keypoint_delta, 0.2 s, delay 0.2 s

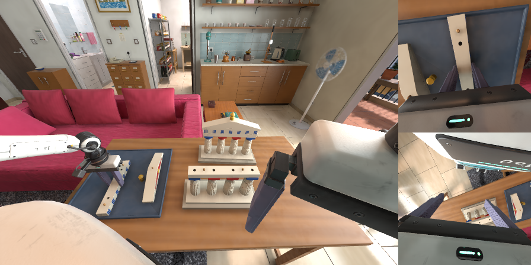R 138 220 41, 0 100 0, -87 0 49, 128. L -389 568 345, 0 100 0, -100 0 -7, 40. Base. Camera 594, 0 61 79, 100 0 0

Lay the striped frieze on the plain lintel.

R500500500 L519459494516499501484499500 B500500500
